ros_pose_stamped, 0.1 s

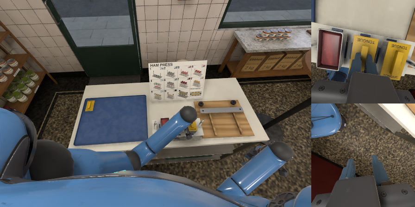R 316 -444 982, 0 0 -100, 87 -49 0, 40. L 450 -61 1021, 25 6 -97, 24 -97 0, 13. Base. Camera 99 13 1744, 54 10 -84, 19 -98 0
right_pose: {position: {x: 0.3163, y: -0.4438, z: 0.9815}, orientation: {x: 0.863, y: 0.506, z: 0.000, w: 0.001}}
right_gripper: {position: 0.0397}
left_pose: {position: {x: 0.4497, y: -0.0609, z: 1.0208}, orientation: {x: -0.984, y: -0.119, z: -0.129, w: 0.015}}
left_gripper: {position: 0.0130}
base: {forward: 0.0000, left: 0.0000, turn_left: 0.000}

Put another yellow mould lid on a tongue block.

right_pose: {position: {x: 0.3162, y: -0.4437, z: 0.9816}, orientation: {x: 0.863, y: 0.506, z: 0.000, w: 0.001}}
left_pose: {position: {x: 0.4501, y: -0.0609, z: 1.0187}, orientation: {x: -0.984, y: -0.119, z: -0.129, w: 0.015}}
left_gripper: {position: 0.0300}
